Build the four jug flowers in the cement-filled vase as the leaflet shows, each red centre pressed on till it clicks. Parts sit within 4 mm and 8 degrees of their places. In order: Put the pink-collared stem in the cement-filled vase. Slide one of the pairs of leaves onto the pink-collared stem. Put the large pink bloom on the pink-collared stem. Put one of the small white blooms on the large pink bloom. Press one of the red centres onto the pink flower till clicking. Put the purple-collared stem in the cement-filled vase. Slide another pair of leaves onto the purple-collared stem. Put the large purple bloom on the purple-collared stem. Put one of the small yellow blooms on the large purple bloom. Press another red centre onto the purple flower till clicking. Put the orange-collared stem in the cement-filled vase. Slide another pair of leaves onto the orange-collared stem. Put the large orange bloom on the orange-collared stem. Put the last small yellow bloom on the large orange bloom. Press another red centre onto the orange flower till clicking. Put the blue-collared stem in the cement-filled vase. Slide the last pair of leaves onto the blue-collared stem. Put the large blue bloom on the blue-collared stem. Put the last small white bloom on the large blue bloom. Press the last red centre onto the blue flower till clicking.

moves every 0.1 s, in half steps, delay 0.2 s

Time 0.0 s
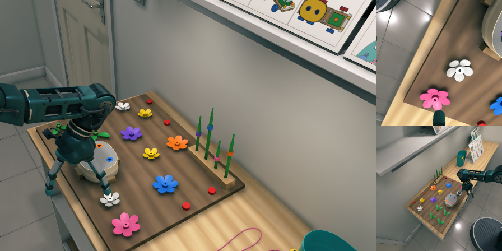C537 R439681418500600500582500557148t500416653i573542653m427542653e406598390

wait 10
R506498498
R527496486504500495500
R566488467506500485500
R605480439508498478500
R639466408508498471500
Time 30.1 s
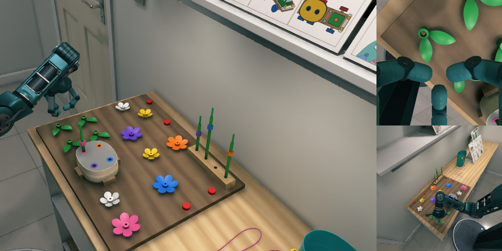C537 R401684499499600500586501449019t500482636i515509636m485509636e381645437

R496518505
R500506500501500502500
hold
hold
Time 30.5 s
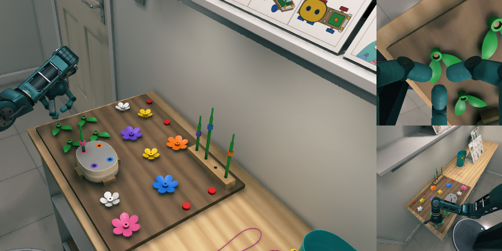C537 R397691504500600501592501461019t500482636i515509636m485509636e381645440

R496520501
R492540499500498500500
R493554498
R496556498
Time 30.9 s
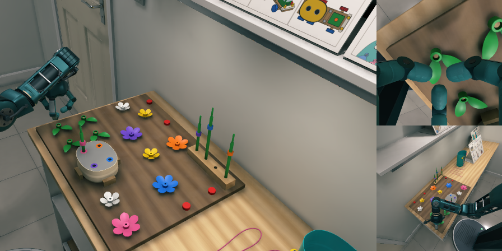C537 R397693504499600501592501461019t500482636i515509636m485509636e381645440

R497546500
R498532501
R500516500502500499500
hold
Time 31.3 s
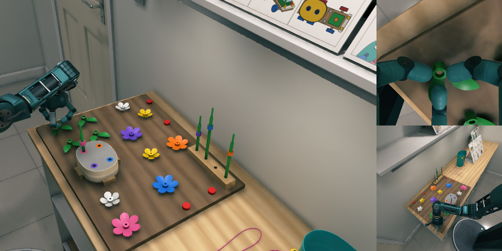C537 R395704504499600501592501462019t500482636i515509636m485509636e380645439

Rm498501502
hold
Rt500503500i498499500m500500502
Rt500505500i496498500m502499502
hold
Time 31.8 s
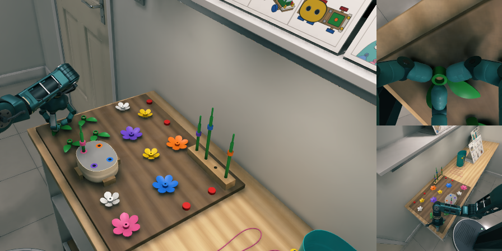C537 R395705504499600501592501462018t500482636i515509636m486508635e380645439

R500504500t500499500i499500500m499501501
Rt500502498i496498497m502499499
Rt500505496i492496494m506497496
R500502500t500508495i490494492m509495494
R500488500t500506496
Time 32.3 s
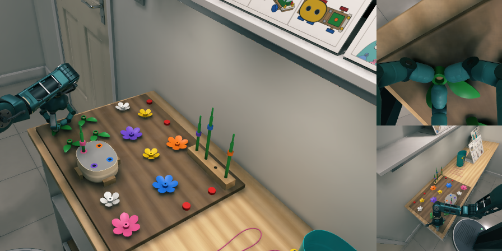C537 R395705504499600501592501462014t500485636i513508636m487508635e380645439

R500472500i491495493
R500464500
R500466500501500502500
R500480500
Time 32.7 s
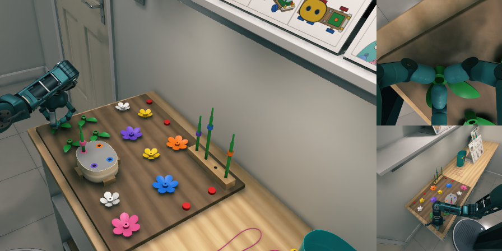C537 R395702504499600501592501462013t500486636i513508636m487507635e380645439

hold
hold
R500498500
R500490500e500490500
R500476500e500474500
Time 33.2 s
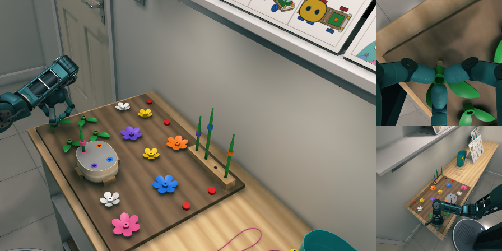C537 R395698504499600502592502462013t500486636i513508636m487507635e380645439

R500460500e500462500
R500450500e501458502
R500448500e501458502
R500454500e500458500
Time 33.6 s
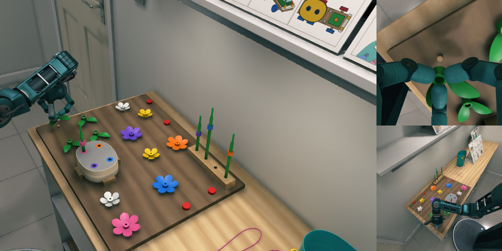C537 R395694504499600502592502462013t500486636i513508636m487507635e380641439

R500460500e500458500
R500460500e500458500
R500466500e500458500
R500482500e499468498
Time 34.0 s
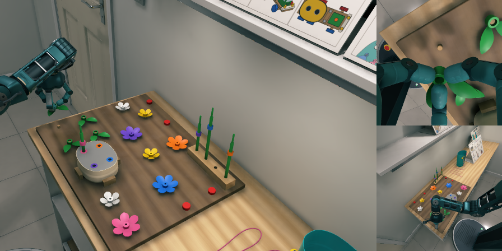C537 R395683504499600502592502462013t500486636i513508636m487507635e380631439

hold
hold
hold
R500498500
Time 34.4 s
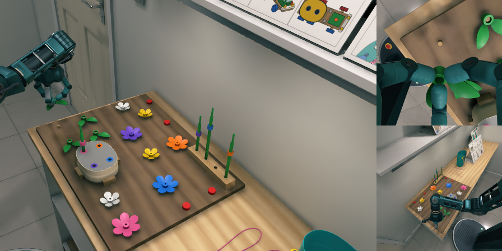C537 R395678504499600502592502462013t500486636i513508636m487507635e380625439

hold
R506494491504494499500
R516488478509488496500
R523486468518474491500
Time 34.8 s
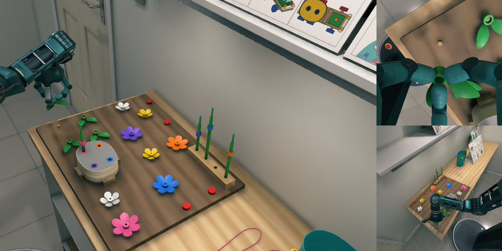C537 R395678504499600502593502462013t500486636i513508636m487507635e380625439

R525486464530458483500
R522486466538448474500
R517488470539444465500
R514490475537446459500
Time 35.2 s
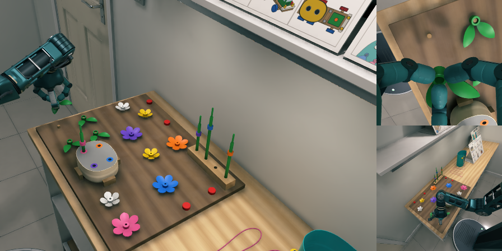C537 R401675498506598520599497485013t500486636i513507636m487507635e378627432

R510492477535448453500
R513492478524448452500
R516490478507444452500
R519488476493440450500
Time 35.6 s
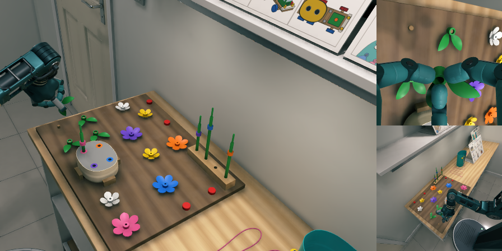C537 R404673493520584550592466520013t500486636i513507636m487507635e369628418

R519488476487440450500
R518490477484442449500
R518488477480442450500
R518486477477442452500
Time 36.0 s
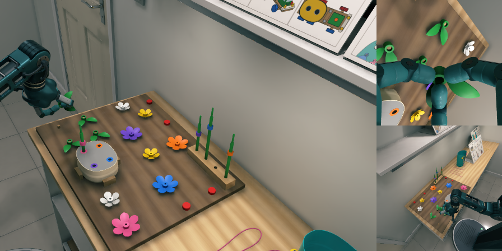C537 R408670488525578557563442552013t500486636i513507636m487507635e365628413

R519486476473442455500
R520488477470442457500
R520488477467442460500
R520488477468440464500
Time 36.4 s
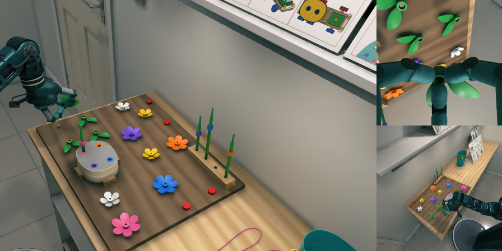C537 R412667482528579555505441581013t500486636i513507636m487507635e364628410

R519488476466438468500
R518488477464438472500
R519486478463438478500
R519486478465436484500
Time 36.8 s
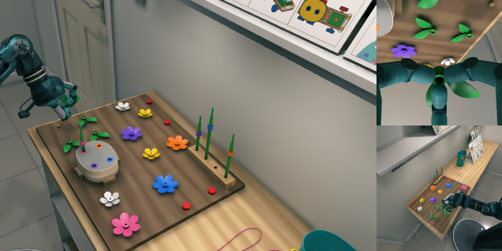C537 R416665477525585547454468583013t500486636i513507636m487507635e363628409

R520488477466434488500
R520488477467432493500
R520488480467432500500
R520488480471432505500
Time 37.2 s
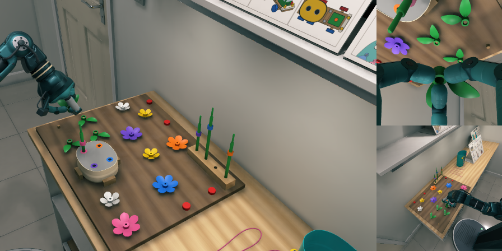C537 R420662472515593534417493555013t500486636i513507636m487507635e363628409

R522488479475430506500
R522486473480432507500i490496493
R527482467489434506500
R528482464495446504500
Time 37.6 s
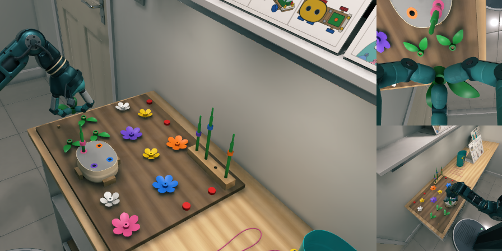C537 R424660467498598517400496508013t500486636i513507636m487507635e365628414

R525484466498466501500
R516490478498484501500t500506497i490496493m509495494
Ri490496493
R502500499i490496493
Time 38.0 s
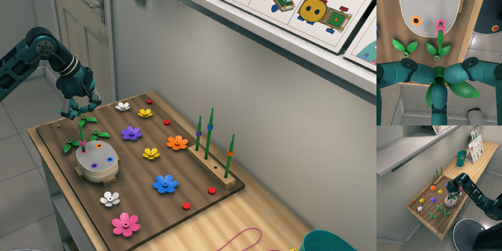C537 R429656460490599512403494476013t500486636i513507636m487507635e368628418

Ri490496493
Ri490496493
R499510498i490496493
R499524498502500499500i490496493
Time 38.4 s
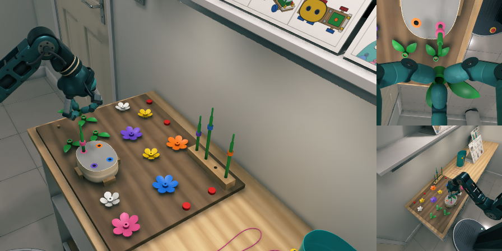C537 R430656459490599511404493474013t500486636i513507636m487507635e369628418

R500534500i490496493
R500538500500500497500i490496493
R498540501i490496493
R498538501i490496493
